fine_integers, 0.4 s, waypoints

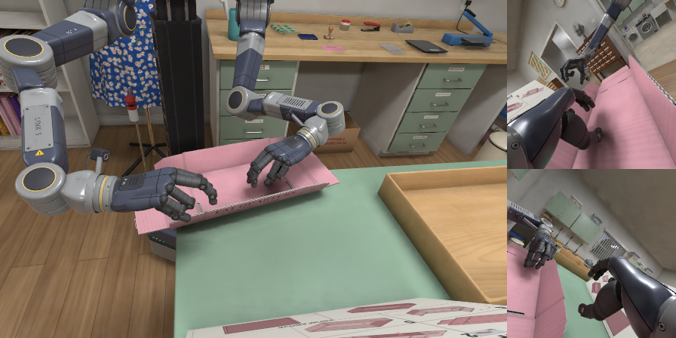R 667 -150 906, 25 70 -67, 22 63 74, 57, tips 15 11 125, 24 82 125, 6 83 125, -10 40 66, -22 39 60. L 569 38 828, 14 -49 -86, -22 83 -51, 45, tips 17 -23 123, 24 -83 125, 7 -83 125, -10 -40 66, -22 -39 59. Base. Camera 1032 -237 1310, -68 36 -64, 41 91 8
66661,-15040,90636,4669,27077,11961,5694,1488,1078,12468,2361,8240,12542,616,8304,12518,-1010,4003,6603,-2165,3888,5981,56876,3809,82780,-3922,29315,-8053,4474,1681,-2304,12286,2365,-8259,12526,667,-8297,12530,-990,-4016,6604,-2166,-3870,5916,0,0,0

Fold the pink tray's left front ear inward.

67383,-16171,89072,4267,27280,12100,5657,1542,1096,12457,2362,8278,12542,597,8297,12485,-1015,4012,6676,-2114,3964,5989,56855,3474,81597,-3868,29357,-8132,7536,1283,822,12312,2364,-8275,12527,583,-8228,12536,-1019,-4029,6667,-2145,-3871,5918,-1,-5,-2
